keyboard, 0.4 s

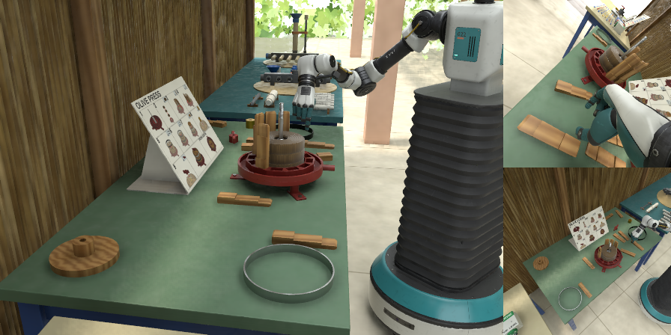R 202 464 1626, -1 100 0, -20 0 -98, 27, tips 15 18 124, 15 76 125, 7 44 74, -10 40 66, -22 39 59. Base. Camera 560, 0 36 93, 100 0 0

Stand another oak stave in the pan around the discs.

> d2 r1 w1 x1 B -71 12 0.0
